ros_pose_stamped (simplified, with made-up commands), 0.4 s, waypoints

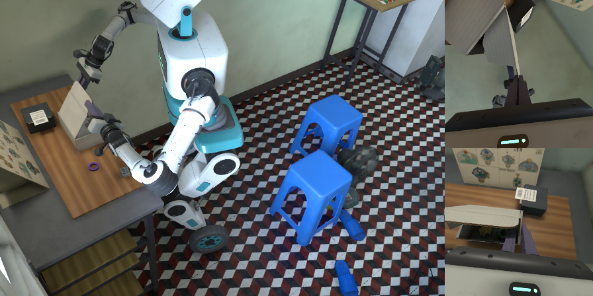R 492 -160 837, 55 22 -81, 34 -94 -2, 13. L 427 -21 913, 37 -93 0, 75 29 59, 1. Base. Camera 308 1195 1923, -23 -65 -73, -96 26 8
right_pose: {position: {x: 0.4915, y: -0.1597, z: 0.8368}, orientation: {x: -0.937, y: -0.162, z: -0.303, w: 0.064}}
right_gripper: {position: 0.0135}
left_pose: {position: {x: 0.4265, y: -0.0209, z: 0.9132}, orientation: {x: 0.561, y: 0.432, z: -0.196, w: 0.679}}
left_gripper: {position: 0.0015}
base: {forward: 0.0000, left: 0.0000, turn_left: 0.000}

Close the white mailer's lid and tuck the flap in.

right_pose: {position: {x: 0.4721, y: -0.1745, z: 0.8690}, orientation: {x: -0.937, y: -0.162, z: -0.304, w: 0.064}}
left_pose: {position: {x: 0.4264, y: -0.0210, z: 0.9123}, orientation: {x: 0.559, y: 0.432, z: -0.197, w: 0.679}}
left_gripper: {position: 0.0005}
base: {forward: -0.0001, left: 0.0000, turn_left: 0.000}
